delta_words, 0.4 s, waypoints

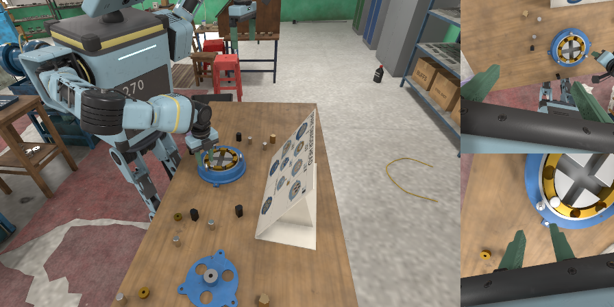R -135 623 759, -1 100 1, 83 0 55, 38. L 34 264 1008, 0 100 0, -56 0 -83, 110. Base. Camera 745, -4 62 79, 100 6 0

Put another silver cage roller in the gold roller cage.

R near 1 L near 1 B500527454
